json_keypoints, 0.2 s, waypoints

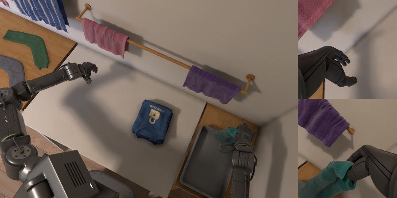R 578 -465 1088, 42 0 -91, 91 -1 42, 5, tips 5 34 102, 14 50 105, 4 54 106, -11 49 103, -23 47 92. L 596 306 922, 5 0 -100, -100 0 -5, 39, tips 12 -14 105, 18 -65 105, 3 -65 105, -11 -66 102, -23 -67 92. Base. Camera 118 -180 1999, 41 12 -90, 44 -90 8
{"right": {"points": [527.3, -465.1, 1197.4, 566.0, -464.7, 1083.2, 589.1, -464.9, 1093.8], "thumb": [5.0, 33.6, 102.3], "index": [14.4, 49.6, 104.6], "middle": [3.8, 53.6, 106.0], "ring": [-11.1, 49.4, 103.3], "little": [-22.9, 46.5, 92.1]}, "left": {"points": [589.9, 306.2, 1041.7, 566.2, 306.3, 920.4, 625.1, 306.5, 923.2], "thumb": [12.4, -13.6, 104.6], "index": [18.0, -64.9, 105.3], "middle": [3.4, -65.4, 105.3], "ring": [-10.9, -65.9, 102.1], "little": [-23.3, -67.3, 92.2]}, "base": [0.0, 0.0, 0.000]}

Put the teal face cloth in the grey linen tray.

{"right": {"points": [527.0, -464.9, 1197.4, 568.2, -464.5, 1084.3, 586.4, -464.7, 1092.7], "thumb": [16.2, 60.2, 88.5], "index": [16.5, 34.2, 98.0], "middle": [3.8, 42.7, 101.1], "ring": [-10.0, 42.6, 100.5], "little": [-22.8, 46.5, 92.1]}, "left": {"points": [589.9, 306.4, 1041.7, 566.1, 306.3, 920.4, 625.2, 306.5, 923.2], "thumb": [12.6, -14.1, 104.6], "index": [18.0, -65.0, 105.3], "middle": [3.4, -65.1, 105.3], "ring": [-10.9, -65.3, 102.1], "little": [-23.2, -67.4, 92.2]}, "base": [0.0, -0.1, 0.000]}
